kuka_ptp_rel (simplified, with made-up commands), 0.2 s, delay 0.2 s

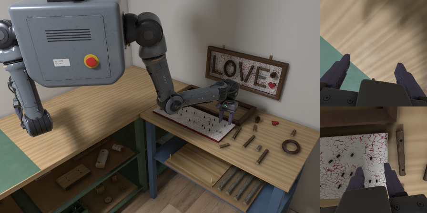R joints 5 10 65 80 -6 -91 -21, 238 -655 65, 0 0 -100, -63 -78 0, 42. L joints -16 -9 30 120 -1 -101 -38, 286 390 130, 0 0 -100, -14 -99 0, 94. Torso joints 645. Base. Camera -892 -227 869, 85 -5 -52, -7 -100 -2

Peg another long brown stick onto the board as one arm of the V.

R: PTP_REL {A1 -0.03, A2 2.51, A3 1.77, A4 -5.87, A5 -0.65, A6 3.29, A7 -1.60}
L: PTP_REL {A1 0.06, A2 0.04, A3 0.07, A4 -0.02, A5 0.00, A6 -0.03, A7 -0.06}
